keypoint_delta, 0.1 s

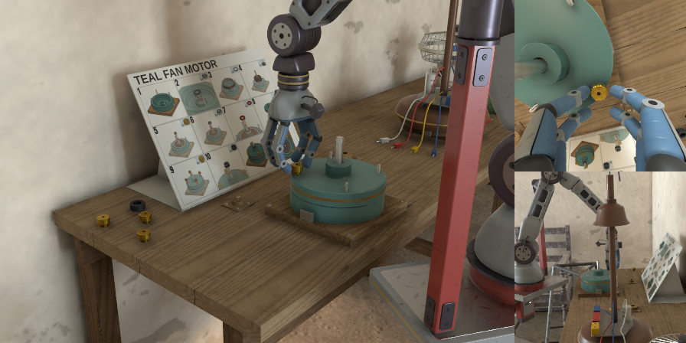R 67 418 1088, 0 100 1, -84 0 -54, 28, tips 19 -22 147, 18 22 147, -18 22 146, -18 -21 146. Base. Camera 530, 0 38 93, 100 0 0

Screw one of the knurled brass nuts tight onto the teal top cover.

R494500494484500519516500478t500499500i500500500m500499500r500500500
